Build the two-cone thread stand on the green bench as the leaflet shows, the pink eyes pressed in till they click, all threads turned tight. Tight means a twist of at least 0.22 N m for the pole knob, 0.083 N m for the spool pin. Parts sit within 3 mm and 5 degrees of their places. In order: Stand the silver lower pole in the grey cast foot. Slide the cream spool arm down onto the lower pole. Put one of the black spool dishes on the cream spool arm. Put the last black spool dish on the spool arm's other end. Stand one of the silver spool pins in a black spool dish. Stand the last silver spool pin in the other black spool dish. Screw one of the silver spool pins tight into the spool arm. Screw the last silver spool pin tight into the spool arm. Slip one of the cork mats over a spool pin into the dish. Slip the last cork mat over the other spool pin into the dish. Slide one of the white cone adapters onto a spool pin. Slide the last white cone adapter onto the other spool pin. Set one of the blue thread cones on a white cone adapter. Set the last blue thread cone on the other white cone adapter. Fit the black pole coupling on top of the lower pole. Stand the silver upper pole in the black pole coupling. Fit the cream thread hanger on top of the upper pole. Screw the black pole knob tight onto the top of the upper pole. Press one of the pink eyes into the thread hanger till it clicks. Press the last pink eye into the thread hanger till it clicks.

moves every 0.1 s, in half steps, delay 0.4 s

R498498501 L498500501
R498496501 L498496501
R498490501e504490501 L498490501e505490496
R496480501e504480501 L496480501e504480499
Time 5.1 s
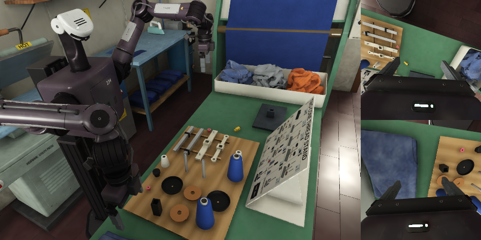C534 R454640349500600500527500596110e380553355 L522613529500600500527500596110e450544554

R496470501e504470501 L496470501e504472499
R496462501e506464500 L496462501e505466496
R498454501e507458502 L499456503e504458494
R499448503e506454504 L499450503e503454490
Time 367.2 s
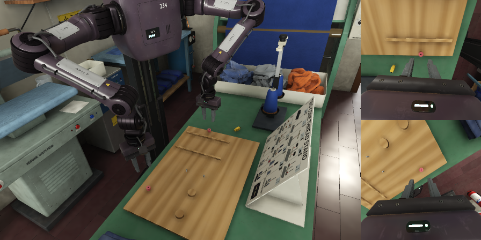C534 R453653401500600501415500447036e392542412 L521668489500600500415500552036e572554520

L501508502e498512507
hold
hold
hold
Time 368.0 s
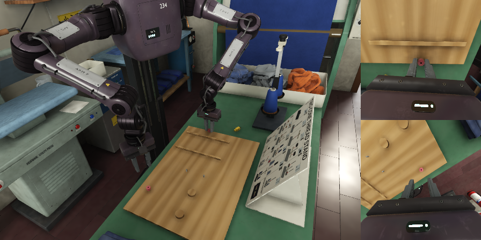C534 R453653401500600501415500447036e392542412 L521683489500600500415500552016e570566523

R495552504498500501500 L510452492500502500500
R497540503 L519426482502506499500
R499524503 L531410467502508499500
R499510503 L540404458500512500500
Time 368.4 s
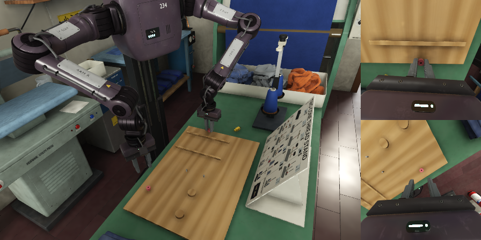C534 R453655401500600501415501447036e393543412 L521682489500600500415500552016e570566523

R499502503 L547402453500514500500
R499500504 L547402453500514500500
L547400453502514499500
L545400454502514499500
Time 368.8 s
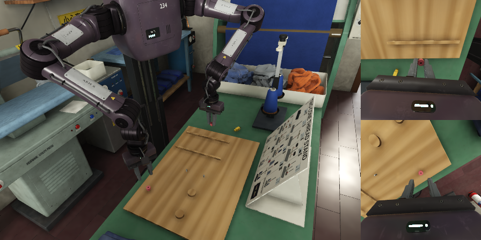C534 R452665401500600500415500447036e396547411 L525668484500600500417500555016e573557524

L544400452500514500500
L546402451500514500500e493438492
L547402453500512500500e484422485
L545402454499512498500e477414485
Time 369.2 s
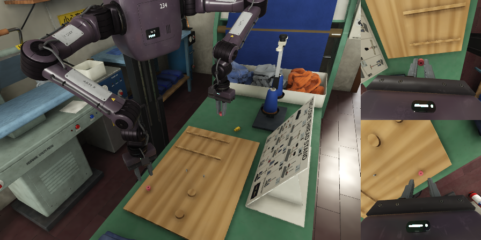C534 R452665401500600500415500447036e396548411 L535646473500600500423500564016e576543525

L544400452499514498500e473420484
L544400452500514500500e470432481
L547400453500514500500e464434477
L547400453500514500500e458440473
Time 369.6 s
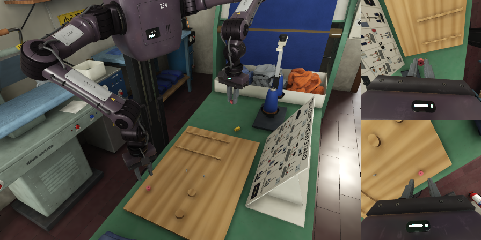C534 R452665401500600500415500447036e396548411 L545625462499600500430500571016e575528525

L547400453500514500500e450440467
L546404456500512500500e443446461
L537416461499510498500
L528436471499508498500
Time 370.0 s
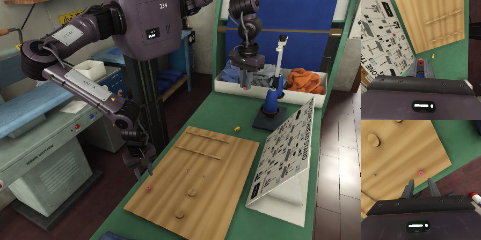C534 R452665401500600500415500447036e396547411 L554605452500600500437500578016e568511522

L517460483500506500500
L511478494500504500500e476492481
L507492502
hold
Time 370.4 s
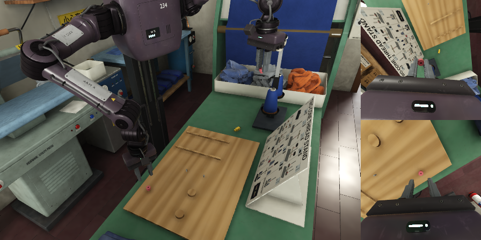C534 R452665401500600500415500447036e396547411 L565582440500600500446500584016e558500516

hold
hold
hold
hold
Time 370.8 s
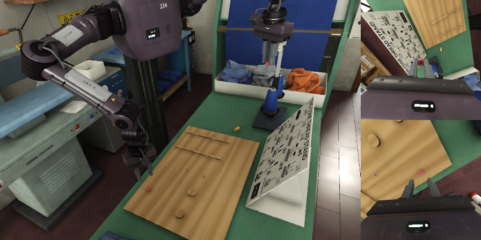C534 R452665401500600500415500447036e396548411 L568576437500600500449500586016e553497513

R499498503
R499498503
R499498503
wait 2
R503532501 L499500504
R503564501
R501570502500502500500 L499500504
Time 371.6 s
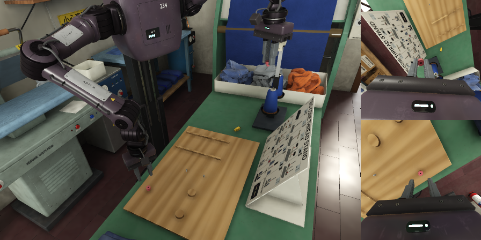C534 R452665401500600500415500447036e396547411 L568576437500600500449500586016e553497513

R503556501
R501536502
R499520503497500499464e518508498
hold
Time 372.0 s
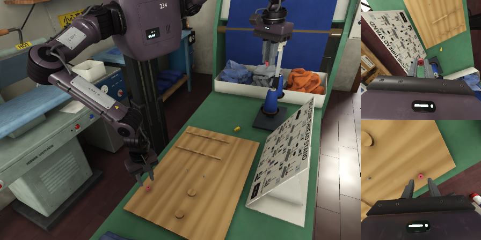C534 R452675401500600500415500447036e399551410 L568576437500600500449500586016e553497513

hold
hold
hold
hold
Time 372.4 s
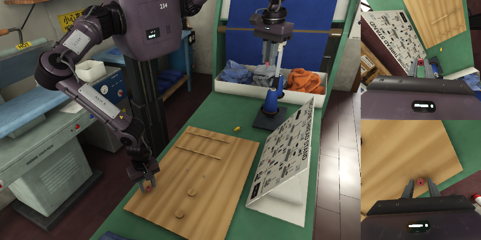C534 R452682401500600500415500448036e404556410 L567576437500600500449500586016e553497513

L499494504
R499490504 L499470504
R501478504500498500500e492500503 L499444504e466470493
R510454505500490500500e485492501 L498440505e461468491
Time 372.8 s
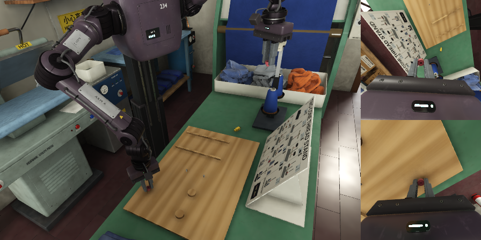C534 R452682401500600499415500448016e404555410 L567576437500600500449500586016e553497513

R520428508500480500500 L498450505
R539410507500464500500 L500470506
R554404508501452502500 L504486505
R564400511501448502500 L504496505
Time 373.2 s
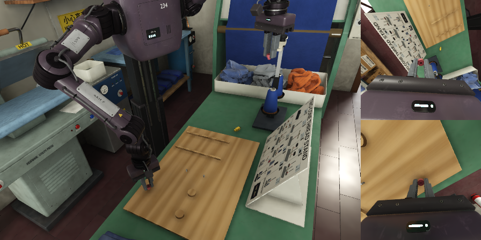C534 R453679401500600500415500447016e402555410 L568568437500600500449500586016e550493513

R564400511501446502500
R559400510501446502500
R555400512500446500500
R555400512500448500500e545442496
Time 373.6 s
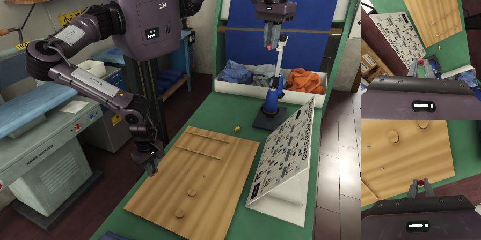C534 R462659402501600500435500424016e401548410 L567563437500600500449500586016e546490512

R557400511500448500500e552438498 Le493502494
R561400510500446500500e552446502
R562400511501446502500e553442506
R560400512501448502500e559426515
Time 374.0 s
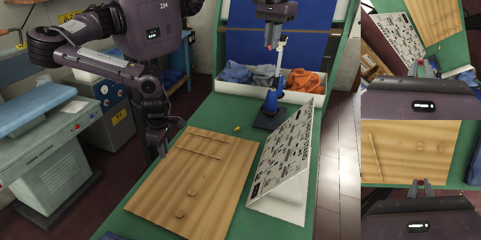C534 R475638404501600500471500404016e407538408 L568563437500600500449500586016e545490512

R557402511500450500500e557424522 L499500504
R548418510500456500500e547438523
R535436508500466500500e541448523
R523458504500478500500e528464518
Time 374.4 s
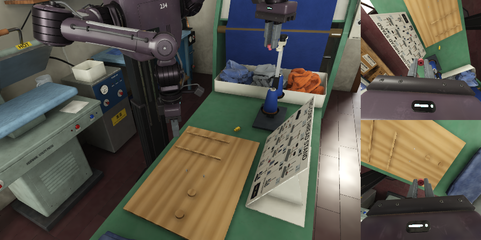C534 R488616405501600500511500401016e416525408 L568562437500600500449500586016e545490513

R512476504500488500500
hold
hold
R498498501
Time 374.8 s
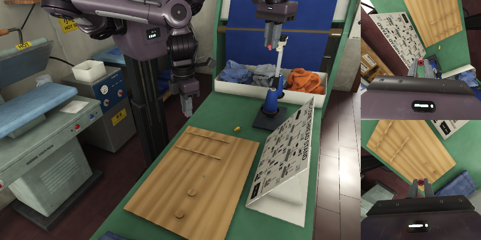C534 R498599407500600500540500409016e426510413 L568562437500600500449500586016e545489513

R499498503
hold
hold
hold
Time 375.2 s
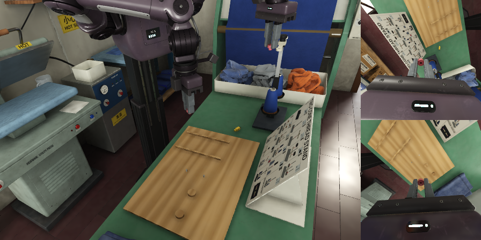C534 R499598407500600500543500410016e427508415 L568563437500600500449500586016e545489513

L498498505
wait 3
B500501503
B501503512
B502506525
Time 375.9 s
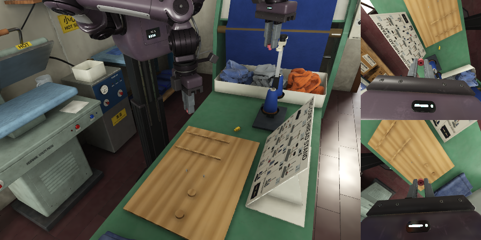C534 R499598407500600500543500410016e427508415 L568562437500600500449500586016e545489513

B503509538
B504513549
R505498509 B504515559
B504517566
B505518571
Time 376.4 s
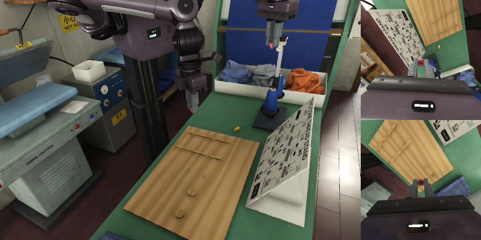C534 R504598409501600501546500411016e433508414 L571562442500600500445500584016e547489517

B505519574
B505519574
B505518572
B505517568
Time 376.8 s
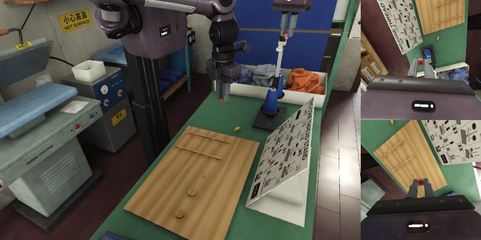C534 R532598423500600501561501421016e460508416 L592563467500600500432500573016e554489537

B504515561
B503513552
B503511541
B502508529
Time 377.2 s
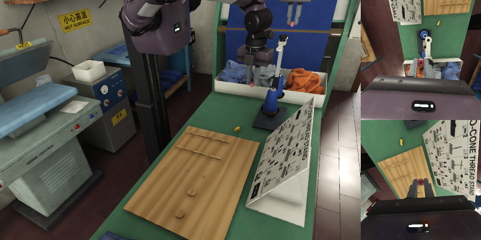C534 R561598448500600500577500437016e492508424 L610562504500600500417500556016e558489563

B501504516
hold
hold
hold
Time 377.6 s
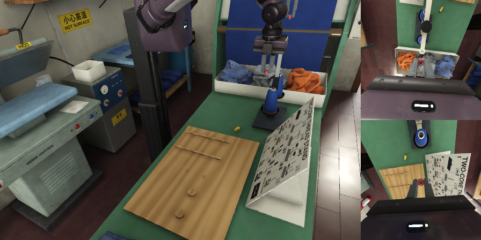C534 R579598470500600500587500450016e515508435 L618562534500600500409500542016e556489583

hold
hold
hold
L496530501
